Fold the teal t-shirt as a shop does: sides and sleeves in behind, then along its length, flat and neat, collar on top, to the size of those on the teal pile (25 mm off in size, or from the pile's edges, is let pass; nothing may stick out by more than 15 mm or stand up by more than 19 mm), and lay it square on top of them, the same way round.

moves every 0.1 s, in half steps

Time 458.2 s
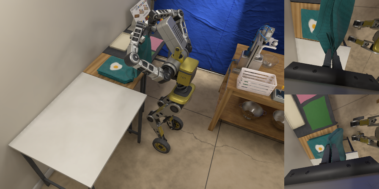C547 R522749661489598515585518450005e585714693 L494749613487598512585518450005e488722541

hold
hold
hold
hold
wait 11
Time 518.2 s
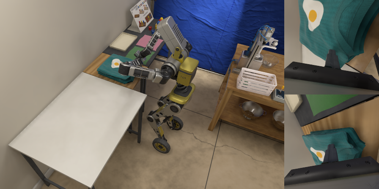C547 R490824665444579526571562466000e560744699 L471824621445579528571562466000e476748546

R500528500 L500530500
R499522499 L500524500
R500512497 L500514500
R500502497 L500502500
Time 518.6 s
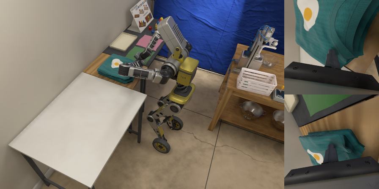C547 R490828665444578527571562466000e558748699 L471828621445579528571562466000e475751548

R501484499 L500484500497498500500
R501466499e507470496 L497464500e508472497
R501454499 L497452500e510464495
R500454497 L499454499
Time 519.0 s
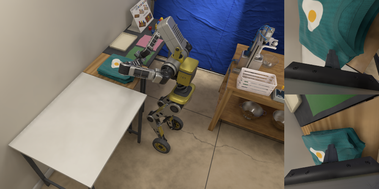C547 R490822665444579526571562465000e560743699 L471822621445579528571562465000e476747546

R499472499 L500472500
R500490500 L500490500
R500498500
hold
R499498499 L497498500
